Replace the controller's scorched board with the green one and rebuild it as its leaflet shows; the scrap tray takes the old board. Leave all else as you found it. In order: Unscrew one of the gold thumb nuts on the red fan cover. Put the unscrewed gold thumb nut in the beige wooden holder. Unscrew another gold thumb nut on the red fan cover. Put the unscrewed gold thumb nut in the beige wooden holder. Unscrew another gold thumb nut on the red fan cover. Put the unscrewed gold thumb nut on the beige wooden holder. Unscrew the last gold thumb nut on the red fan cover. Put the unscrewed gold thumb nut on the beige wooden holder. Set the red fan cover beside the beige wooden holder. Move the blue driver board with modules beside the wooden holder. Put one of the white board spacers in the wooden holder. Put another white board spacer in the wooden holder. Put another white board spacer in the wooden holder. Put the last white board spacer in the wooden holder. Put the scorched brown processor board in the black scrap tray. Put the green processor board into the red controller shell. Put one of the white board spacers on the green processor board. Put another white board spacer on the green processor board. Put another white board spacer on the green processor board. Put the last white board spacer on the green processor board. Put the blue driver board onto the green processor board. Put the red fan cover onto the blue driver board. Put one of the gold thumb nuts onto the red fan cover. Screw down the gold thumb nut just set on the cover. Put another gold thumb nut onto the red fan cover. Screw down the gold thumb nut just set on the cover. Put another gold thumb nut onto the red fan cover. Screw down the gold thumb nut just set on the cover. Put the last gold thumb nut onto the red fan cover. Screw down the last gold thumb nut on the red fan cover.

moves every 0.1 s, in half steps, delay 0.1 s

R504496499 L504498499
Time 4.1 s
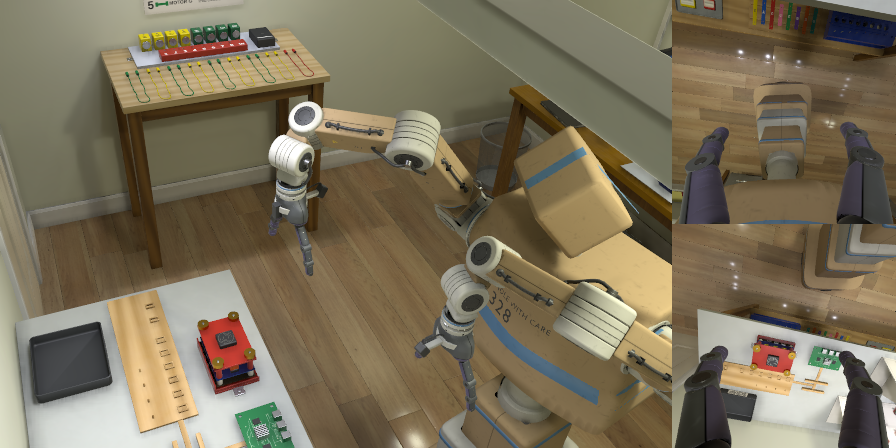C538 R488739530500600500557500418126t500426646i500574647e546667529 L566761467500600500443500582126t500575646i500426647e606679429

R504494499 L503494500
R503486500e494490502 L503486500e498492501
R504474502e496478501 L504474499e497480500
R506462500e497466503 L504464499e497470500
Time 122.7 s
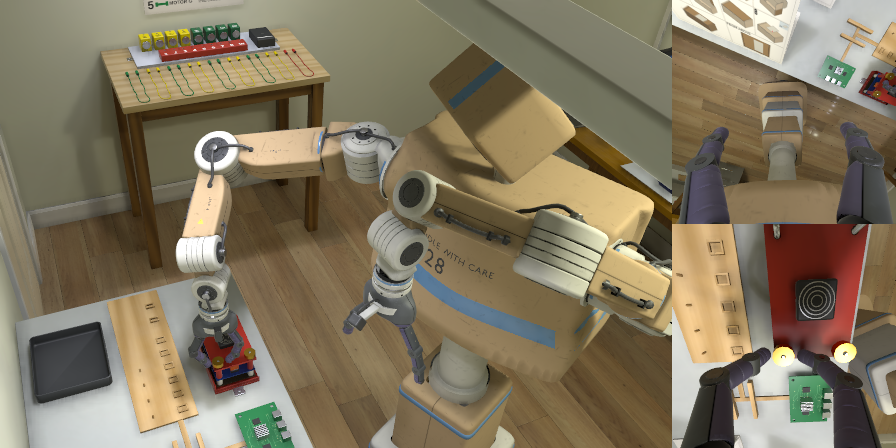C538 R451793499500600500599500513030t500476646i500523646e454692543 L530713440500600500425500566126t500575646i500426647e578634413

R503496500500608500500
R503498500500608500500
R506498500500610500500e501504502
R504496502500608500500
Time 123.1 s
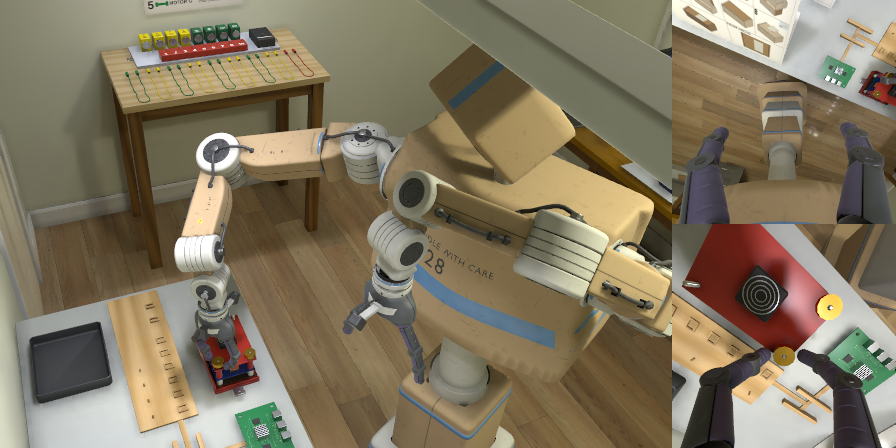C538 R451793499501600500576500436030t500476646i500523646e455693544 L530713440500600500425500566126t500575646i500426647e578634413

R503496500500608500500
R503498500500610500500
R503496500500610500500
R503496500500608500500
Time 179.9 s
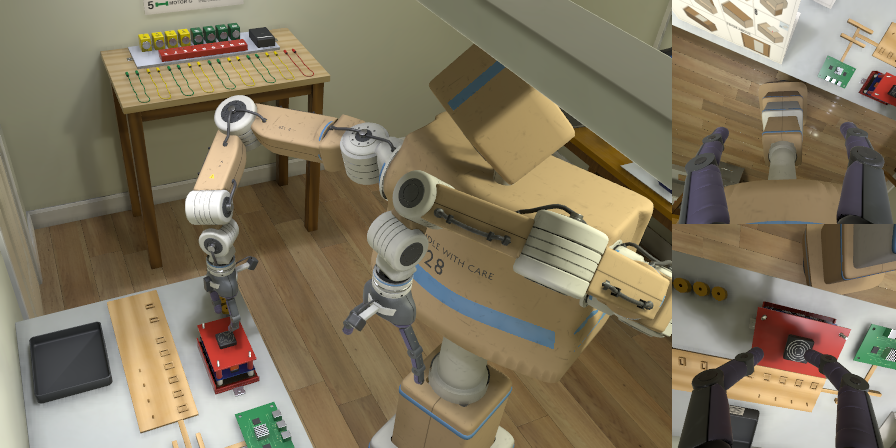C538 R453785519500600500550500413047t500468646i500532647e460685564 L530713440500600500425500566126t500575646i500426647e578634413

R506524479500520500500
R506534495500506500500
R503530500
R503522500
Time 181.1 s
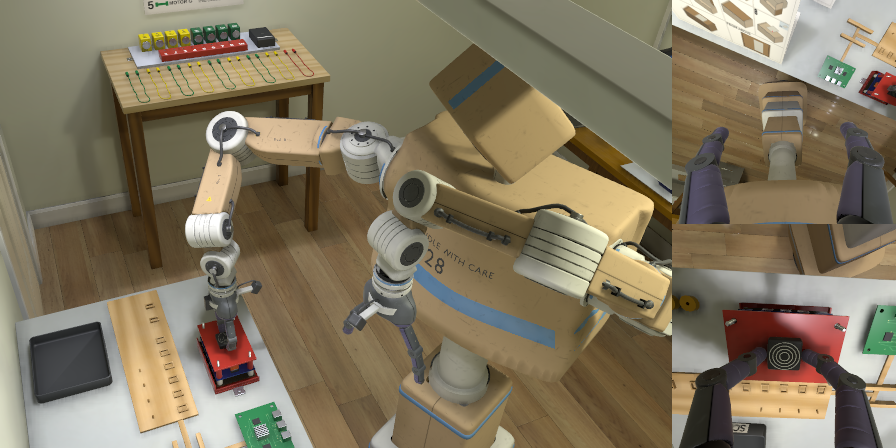C538 R453793516500600500542500409038t500473646i500527647e458689558 L530713440500600500425500566126t500575646i500426647e578634413

Rt500501500i500497499
Rt500507498i500488497
Rt500513496i500479493
Rt500517494i500474490
R503494500
R503478500t500518494i500475491
R503460500t500517494
R502446499
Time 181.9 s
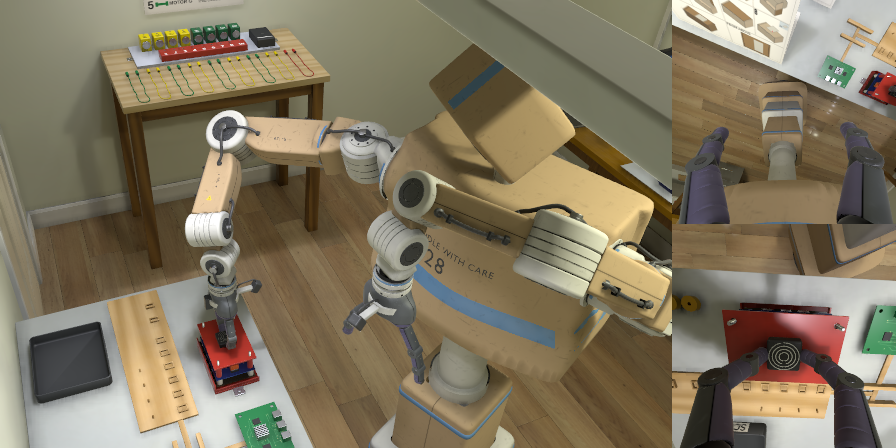C538 R453790516500600500542500409034t500474646i500525646e458687560 L530713440500600500425500566126t500575646i500426647e578634413

R503438500
R503436500
R500440503
R490460516
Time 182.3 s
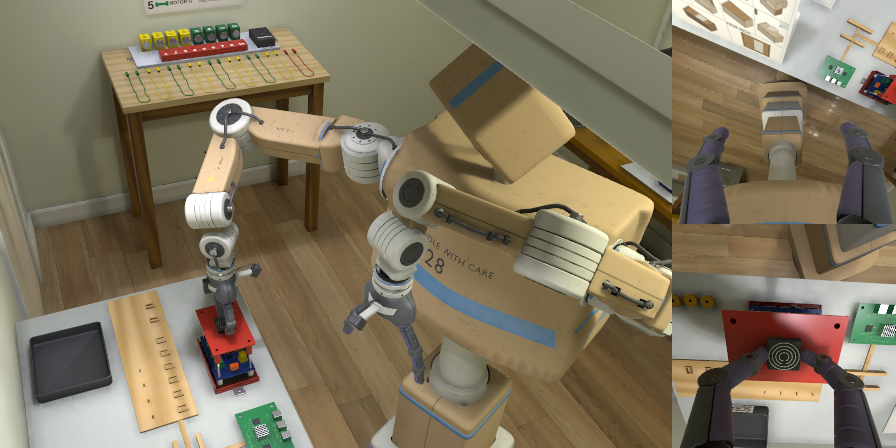C538 R453778516500600499542499409034t500475646i500525646e460683564 L530713440500600500425500566126t500575646i500426647e578634413

R479478534
R465490554
R453496571
R445498580500502500500
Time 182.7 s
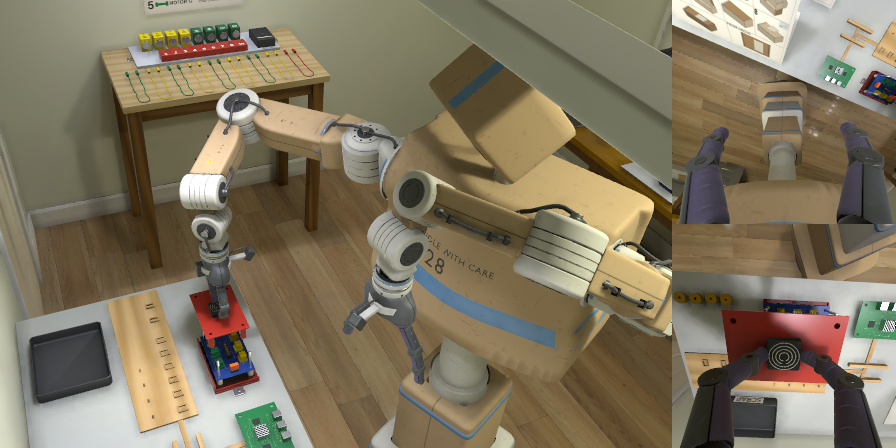C538 R446774526500600499542499409034t500475646i500525646e464681572 L530713440500600500425500566126t500575646i500426647e578634413

R444496584
R445498583
R448504577501500502500
R453526571
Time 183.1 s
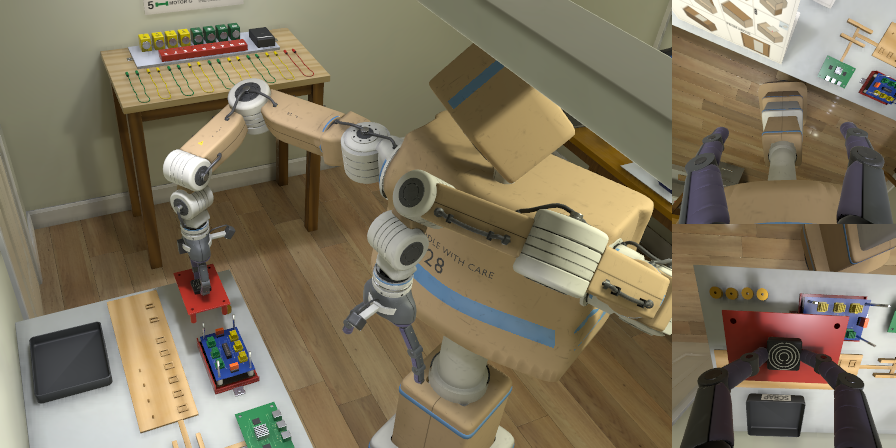C538 R434775544501600499541499409034t500475646i500525646e467679577 L530713440500600500425500566126t500575646i500426647e578634413

R461548558
R467564553
R470570548
R475562541
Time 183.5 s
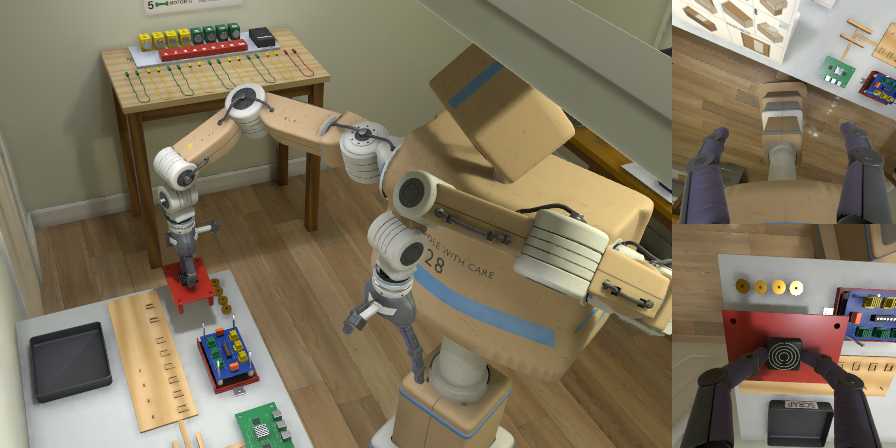C538 R424787557501600499541499409034t500475646i500525646e464684572 L530713440500600500425500566126t500575646i500426647e578634413

R481546530
R493522514
R503504503
hold
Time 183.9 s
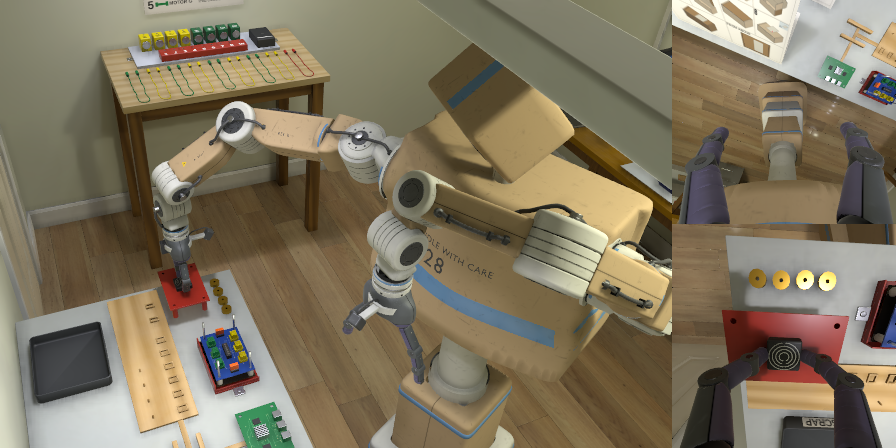C538 R420796562501600500541499409034t500475646i500525646e462688568 L530713440500600500425500566126t500575646i500426647e578634413

hold
hold
hold
hold
R504496499
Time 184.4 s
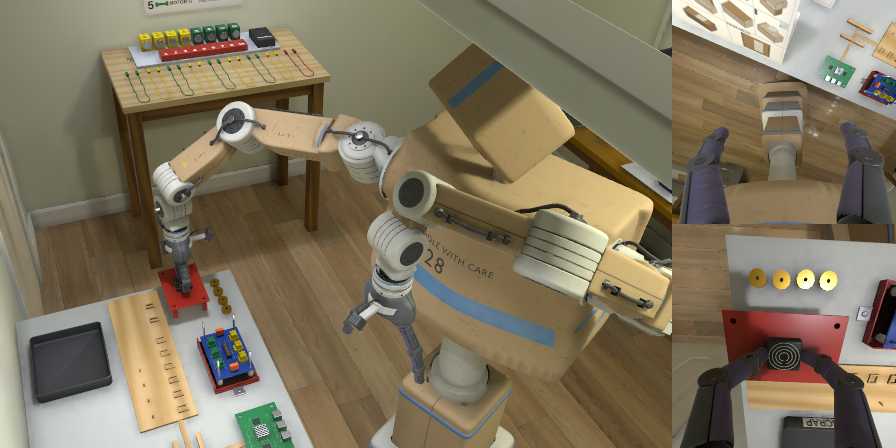C538 R420796562500600500541500409034t500475646i500525646e462688568 L530713440500600500425500566126t500575646i500426647e578634413

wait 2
R503510497
R503522497
R504524499
R504518499
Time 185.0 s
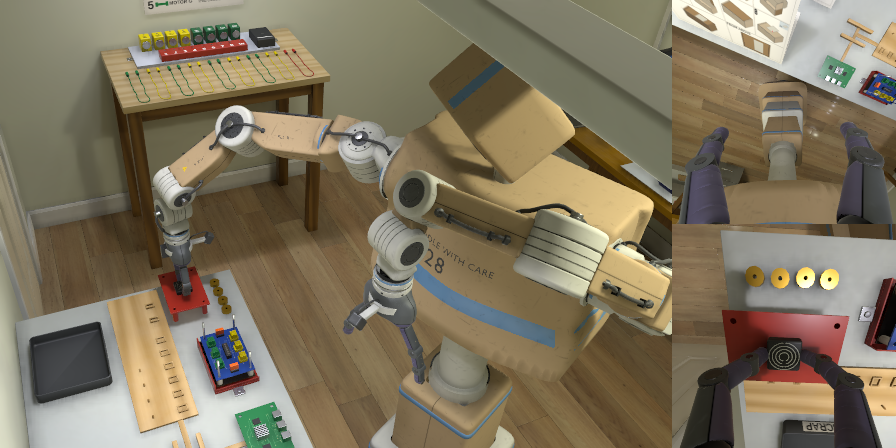C538 R420800562500600500541500409034t500475646i500525646e462691565 L530713440500600500425500566126t500575646i500426647e578634413

R506512500501500502500
R506508500
hold
R503496500
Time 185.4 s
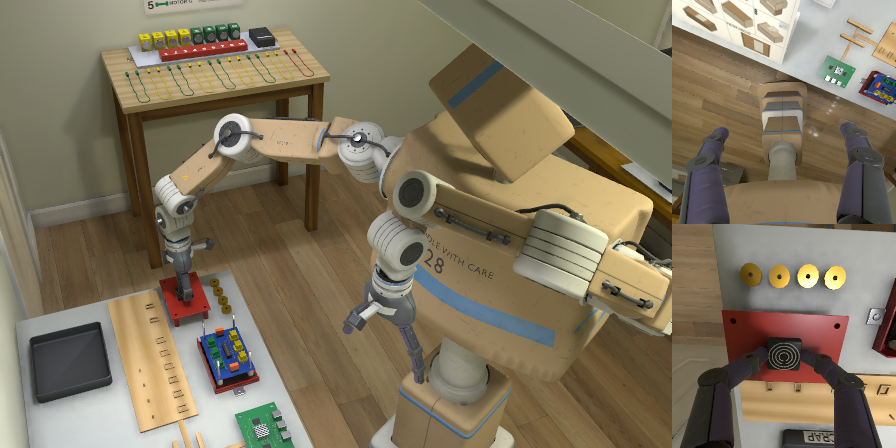C538 R421803562500600500541500409034t500475646i500525646e461693564 L530713440500600500425500566126t500575646i500426647e578634413

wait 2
Rt500513496i500481494
Rt500504499i500493499
Rt500499500i500501500
Rt500497500i500503500
Rt500497500i500503500
hold
Ri500502500
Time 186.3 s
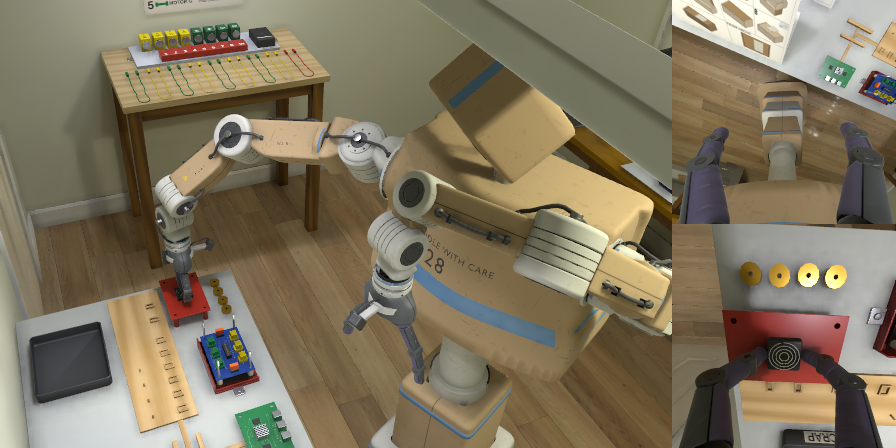C538 R421803562500600500541500409042t500471646i500529647e461693564 L530713440500600500425500566126t500575646i500426647e578634413

hold
R504494499
R504476499
R506456498t500499500
R515454487
R526462469
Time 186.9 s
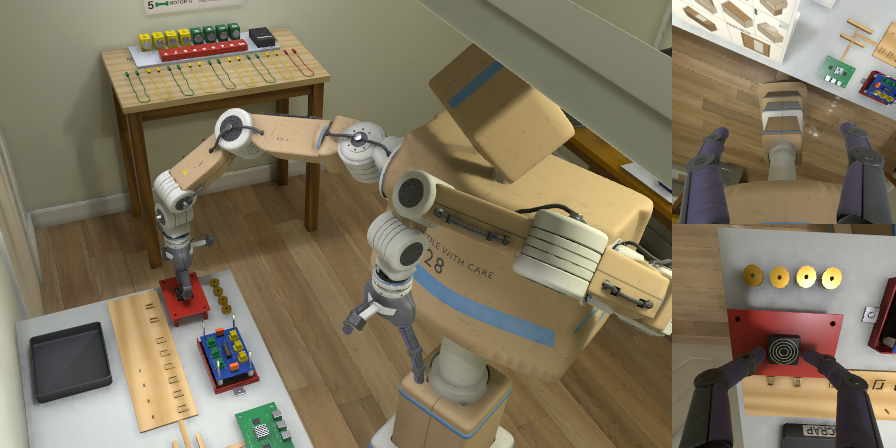C538 R421797561500600500541501409043t500470646i500530647e463688568 L530713440500600500425500566126t500575646i500426647e578634413

R542464447
R553460430
R560458420
R562462419
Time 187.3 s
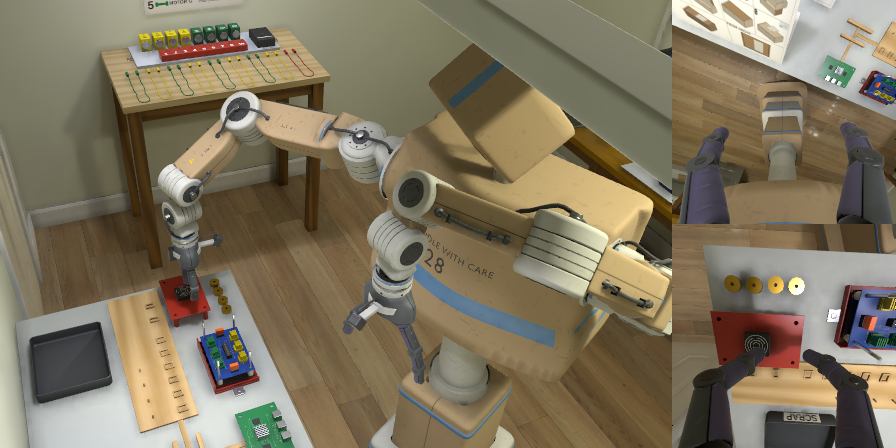C538 R430789548499600501541501409044t500470646i500530647e465683573 L530713440500600500425500566126t500575646i500426647e578634413

R564472415
R567482412
R565488413
R562492416
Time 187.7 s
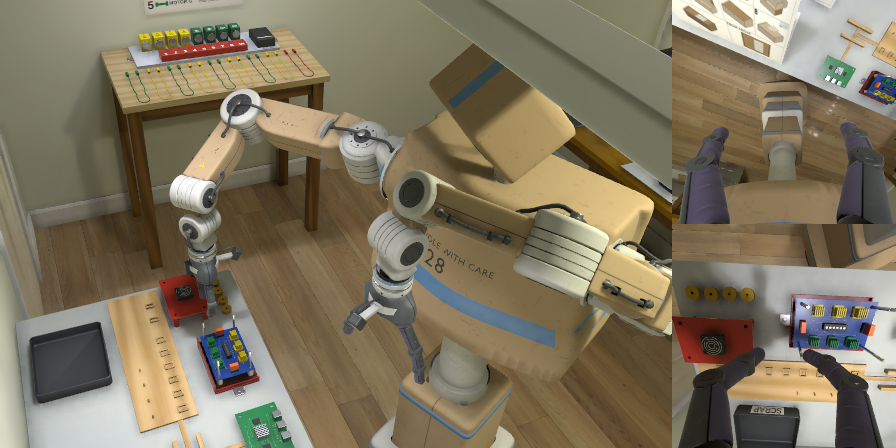C538 R444784529499600501541501409044t500470646i500530647e462684568 L530713440500600500425500566126t500575646i500426647e578634413

R550500435
R538510453e483512459
R521536476
R509558492
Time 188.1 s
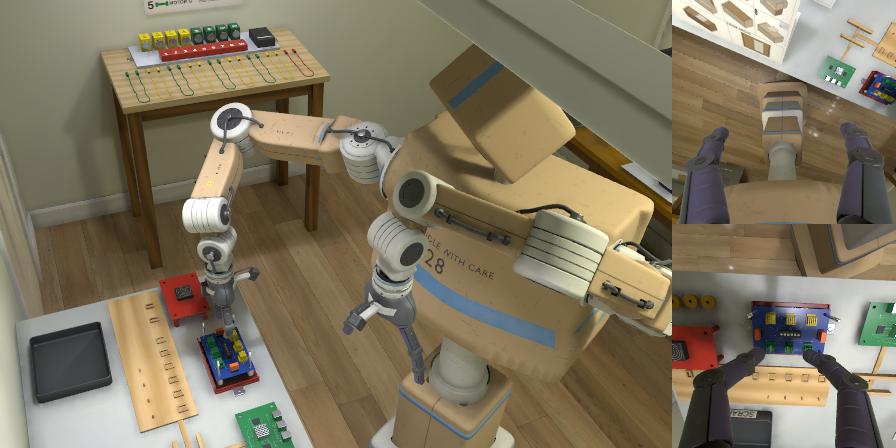C538 R453786516500600500541501409044t500470646i500530647e458688560 L530713440500600500425500566126t500575646i500426647e578634413

R503562500
R503556500
R504542502
R503526500
